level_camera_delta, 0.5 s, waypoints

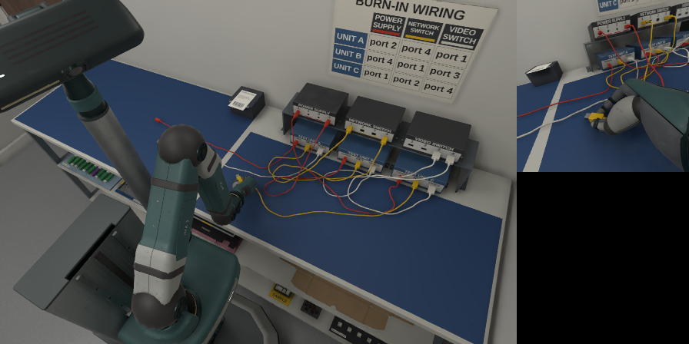R -159 944 709, -33 61 72, 91 -1 42, 3, tips 16 33 125, 16 58 126, 6 44 70. Base. Camera 1819, -8 78 62, 100 10 0

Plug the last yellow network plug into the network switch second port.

R557415500500512501497t500510497i502490497m500500494 B500500500
